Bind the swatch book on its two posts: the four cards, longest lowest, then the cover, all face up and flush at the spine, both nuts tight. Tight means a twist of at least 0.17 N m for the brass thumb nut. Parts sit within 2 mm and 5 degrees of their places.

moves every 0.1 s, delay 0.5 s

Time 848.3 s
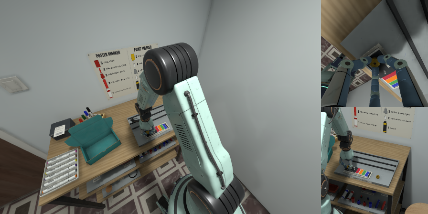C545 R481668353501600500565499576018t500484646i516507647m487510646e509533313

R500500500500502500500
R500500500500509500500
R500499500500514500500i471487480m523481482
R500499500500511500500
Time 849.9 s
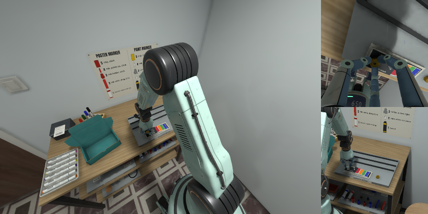C545 R481668353501600500590499543018t500484646i515508647m486509646e510533313

hold
hold
R500499500500509500500
R500499500500516500500
R500499499500511500500
R500500499500504500500
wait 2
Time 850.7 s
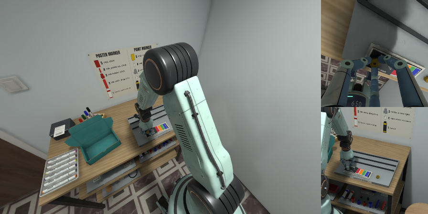C545 R481668353501600500590499543018t500484646i515508647m486509646e509533313

R500499500500509500500
R500499500500516500500
R500499499500512500500
hold
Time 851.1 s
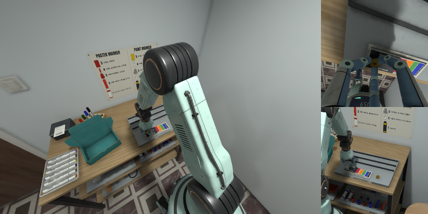C545 R481668353501600500596499529018t500484646i515509647m485508646e510533313

hold
R500500500
hold
hold
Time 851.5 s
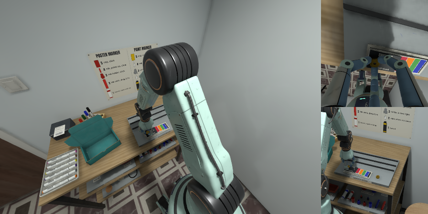C545 R481668353501600500598499518018t500484646i515509647m485508646e510533313

hold
hold
Rt500511495i483493491m512490493
Rt500501500i499500500m501500500
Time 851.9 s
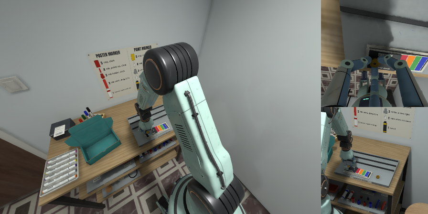C545 R481668353501600500599499514018t500483646i515508647m486509646e509533313

Rt500498500i502501500m498501500
Rt500496500i503502500m496501500
Rt500494499i505504499m494502499
Rt500494500i505504499m494502500
Ri503503500m496502500
Rt500499500i501501500
hold
